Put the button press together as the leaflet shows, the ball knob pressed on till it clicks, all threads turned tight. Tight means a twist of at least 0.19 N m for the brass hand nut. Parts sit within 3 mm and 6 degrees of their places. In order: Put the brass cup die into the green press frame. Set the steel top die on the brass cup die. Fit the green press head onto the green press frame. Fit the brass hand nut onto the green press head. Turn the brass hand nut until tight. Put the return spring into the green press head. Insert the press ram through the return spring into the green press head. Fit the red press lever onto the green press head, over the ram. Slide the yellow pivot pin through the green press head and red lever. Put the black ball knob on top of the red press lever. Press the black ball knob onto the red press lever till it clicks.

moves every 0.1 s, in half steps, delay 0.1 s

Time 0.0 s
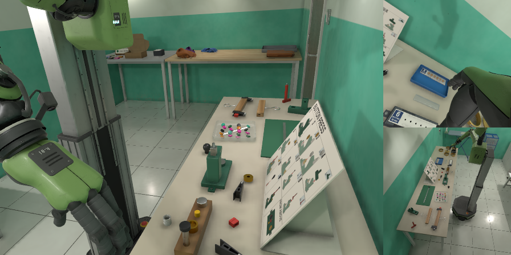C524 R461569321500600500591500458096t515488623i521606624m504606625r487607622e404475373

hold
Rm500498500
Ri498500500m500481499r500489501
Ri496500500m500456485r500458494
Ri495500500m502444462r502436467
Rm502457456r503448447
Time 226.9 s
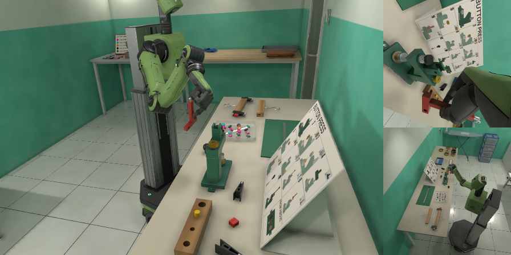C524 R501579465452566443585521452002t515533624i516557626m507545565r490542558e466592531

R582452512492466503500
R580468516492468503500
R560496514494478503500
R535522508498488502500
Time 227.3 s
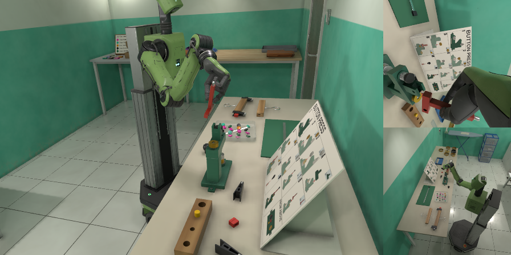C524 R516571466464563431593521470002t515533624i516557626m507545565r490542558e476589533

R513534505
R504530502
R500516502
hold
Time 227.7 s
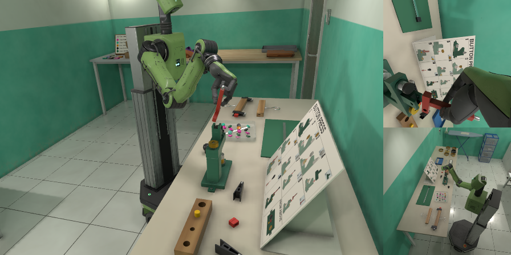C524 R521577467467562429594522475002t515533624i516557626m507545565r490542558e476592535

hold
hold
hold
hold
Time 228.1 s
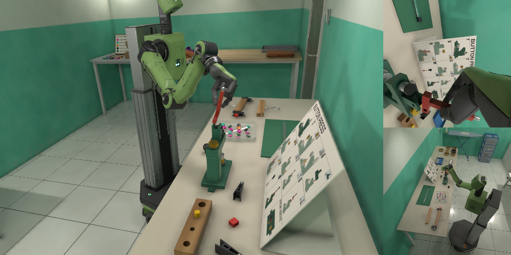C524 R521577467467562429594522474002t515533624i516557626m507545565r490542558e476592535

hold
R500498500
hold
hold
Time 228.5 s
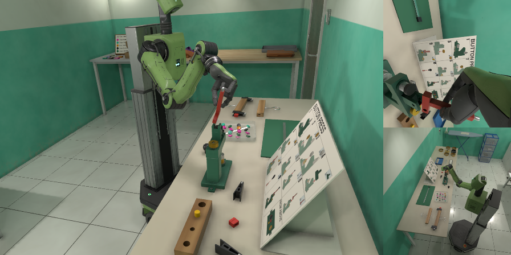C524 R521577467467562429594521474002t515533624i516557626m507545565r490542558e477592535

hold
R502504504496498496500
R503510508491498495500
R501510506
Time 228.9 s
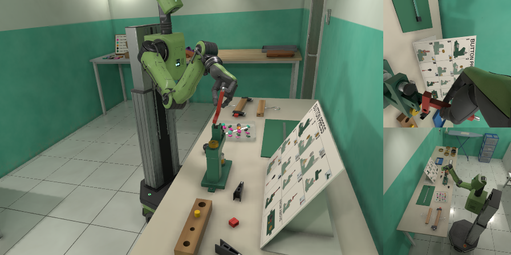C524 R521577467467561428595520474002t515533624i516557626m507545565r490542558e476593536

R500506502498500498500
R504504500
hold
R506500499
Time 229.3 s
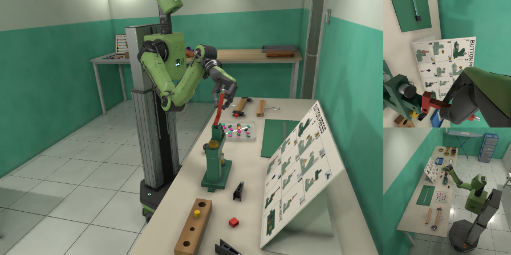C524 R522579467469560426595518475002t515533624i516557626m507545565r490542558e475596537

R504502502498498498500
R501508506489498493500
R493512511481496488500
R487516513474496487500
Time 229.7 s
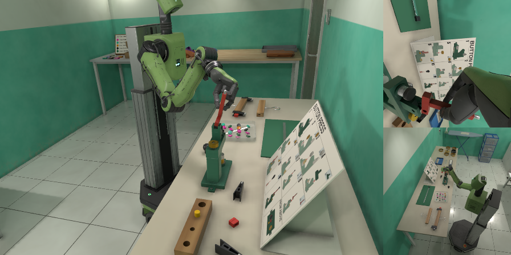C524 R522580468472557423596514475002t514534624i516557626m507545565r490542558e471600538

R486516516472494485500t501507498
R486518518474492485500
R486516516476492486500
R491510511485494491500
